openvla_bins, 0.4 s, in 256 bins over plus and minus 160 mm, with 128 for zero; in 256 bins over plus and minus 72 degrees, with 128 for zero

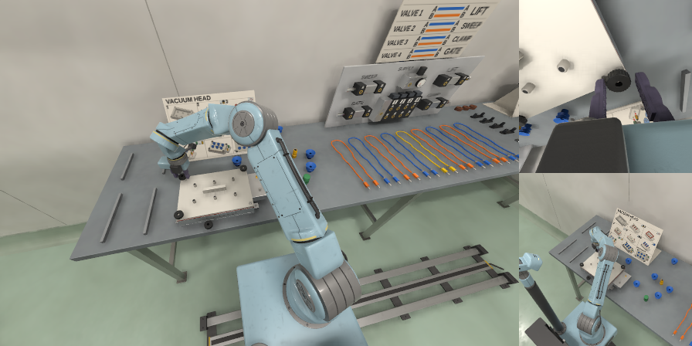R -303 10 715, 0 67 75, -100 -7 6, 39. Base. Camera 624, 0 -66 -75

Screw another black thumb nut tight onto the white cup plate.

127 128 128 128 124 123 73 128 128 128
